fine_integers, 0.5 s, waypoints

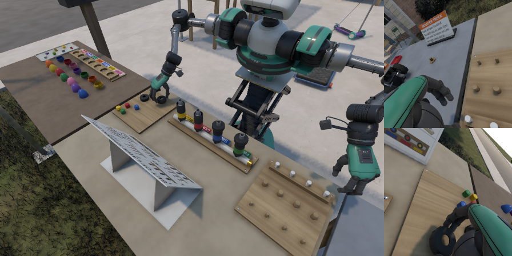R 500 -331 39, 0 -1 -100, 95 -31 0, 48, tips 15 15 124, 24 78 125, 6 78 125, -10 40 61, -21 39 56. L 479 511 125, -1 0 -100, -76 -65 1, 39, tips 15 -20 125, 24 -73 125, 6 -73 125, -10 -40 66, -21 -39 59. Base. Camera 991 375 699, -48 -48 -73, -67 74 -3
49982,-33137,3903,25386,18383,-65,4795,1483,1474,12386,2364,7786,12537,619,7753,12517,-1007,4037,6147,-2128,3922,5586,47913,51102,12548,28466,-13201,-97,3851,1488,-1972,12458,2405,-7346,12508,581,-7299,12530,-967,-3996,6581,-2106,-3928,5940,0,0,0

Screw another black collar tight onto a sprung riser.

50954,-25622,12773,22744,21535,-32,3324,1500,1884,12381,2350,7469,12528,615,7480,12462,-1012,4092,6020,-2111,3970,5508,47902,51104,12519,28464,-13199,-93,3916,1501,-1917,12460,2402,-7352,12506,578,-7305,12526,-970,-3999,6580,-2131,-3922,5928,14,-18,-5
